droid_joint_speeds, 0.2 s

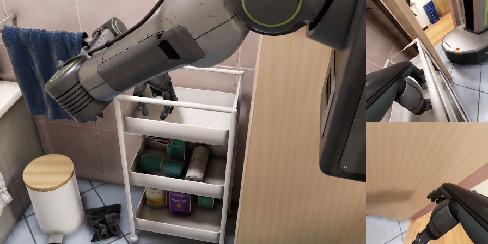R joints -7 41 134 30 -83 26, 447 -407 678, 0 0 -100, 100 0 0, 114, tips 18 -13 147, 25 124 148, 5 125 149, -15 125 145, -33 123 122. L joints 5 53 75 88 -88 -94, 447 582 577, -1 2 -100, -15 99 2, 34, tips 18 -31 148, 28 -82 150, 7 -82 150, -12 -47 78, -26 -46 71. Torso joints 578. Camera -431 242 1254, 76 22 -61, 28 -96 0

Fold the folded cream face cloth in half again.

[0.00, 0.00, 0.00, 0.00, 0.00, 0.00, 0.00, 0.000, 0.000, 0.000, 0.000, 0.000, 0.000, 0.000, 0.000, 0.000, 0.000, 0.000, 0.000, 0.000, 0.000, 0.000, 0.01, 0.10, 0.27, -0.10, 0.03, 0.29, 0.72, 0.000, 0.000, 0.000, 0.000, 0.000, 0.000, -0.001, 0.000, -0.005, 0.000, 0.000, 0.000, 0.000, 0.000, 0.000, 0.000]
